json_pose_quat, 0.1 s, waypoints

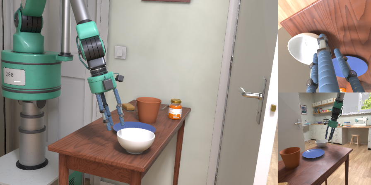R 472 743 843, -9 30 -95, 25 -92 -32, 50. Camera 1492 1160 1198, -93 -30 -20, -32 95 7
{"arm": {"position": [0.472, 0.743, 0.843], "rotation": [0.159, -0.978, -0.129, 0.025], "gripper": 0.050}}

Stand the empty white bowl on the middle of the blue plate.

{"arm": {"position": [0.474, 0.744, 0.843], "rotation": [0.164, -0.978, -0.128, 0.023]}}
